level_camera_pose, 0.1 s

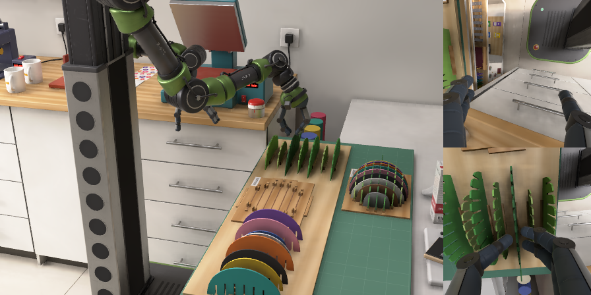R 224 741 1825, 0 100 0, -96 0 29, 12, tips 0 -15 146, 12 14 146, -12 14 146. L -101 748 1927, 29 95 -9, -91 31 28, 126, tips 0 75 145, 12 -74 147, -12 -74 147. Base. Camera 859, -1 40 92, 100 2 0
R556685706500600500404500529012t500500500i500500500m500500500 L475687732529595491409531528126t500500500i500500500m500500500 B500500500

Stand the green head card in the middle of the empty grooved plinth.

R556687706500600500404500529013
